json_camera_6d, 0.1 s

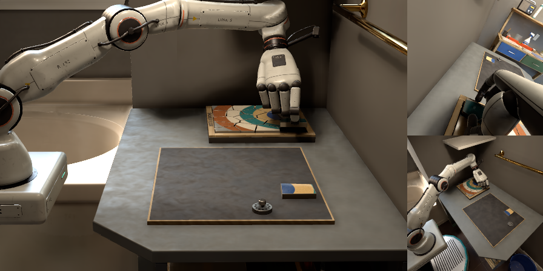R 236 -34 1650, 17 94 30, -8 32 -94, 20, tips 24 37 155, 24 94 157, 9 64 89, -14 61 79, -31 60 72. Base. Camera 535, 0 -95 -32
{"arm": {"position": [0.236, -0.034, 1.650], "rotation": [0.982, -0.137, -0.131, -0.081, 0.319, -0.944], "gripper": 0.020, "thumb": [0.024, 0.037, 0.155], "index": [0.024, 0.094, 0.157], "middle": [0.009, 0.064, 0.089], "ring": [-0.014, 0.061, 0.079], "little": [-0.031, 0.060, 0.072]}, "base": [0.000, 0.000, 0.000]}

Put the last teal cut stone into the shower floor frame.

{"arm": {"position": [0.236, -0.033, 1.648], "rotation": [0.982, -0.136, -0.130, -0.081, 0.319, -0.944], "gripper": 0.005, "thumb": [0.025, 0.052, 0.150], "index": [0.026, 0.080, 0.151], "middle": [0.009, 0.064, 0.088], "ring": [-0.014, 0.062, 0.079], "little": [-0.031, 0.060, 0.072]}, "base": [0.000, 0.000, 0.000]}
